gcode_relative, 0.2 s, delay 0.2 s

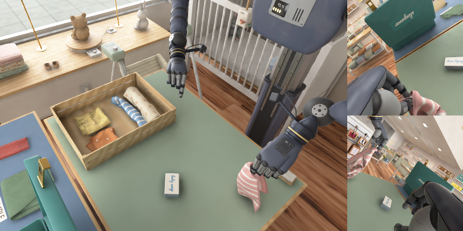R 381 -176 993, 34 40 -85, 55 65 53, 18, tips 15 24 124, 15 70 126, 6 44 74, -10 41 66, -21 39 60. L 443 221 1013, 8 -10 -99, -100 -1 -8, 0, tips 16 -40 123, 16 -56 124, 7 -45 64, -10 -43 57, -22 -42 52. Base. Camera 870 332 1604, -46 -51 -72, -77 64 3

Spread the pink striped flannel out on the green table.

T1 G91 G1 X0.0 Y0.0 Z0.0 A0.0 B0.0 C0.0 S18.1
T2 G91 G1 X3.6 Y-15.7 Z22.5 A0.7 B-1.0 C-1.6 S0.0
